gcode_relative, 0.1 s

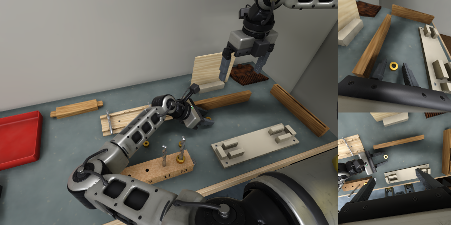R 403 -41 237, 0 0 -100, 0 -100 0, 110. L 431 14 25, 0 -82 -57, -100 0 0, 42. Base. Camera 31 323 577, 63 -24 -74, -34 -94 3

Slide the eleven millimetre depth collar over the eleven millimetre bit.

T2 G91 G1 X-0.2 Y-1.7 Z-2.3
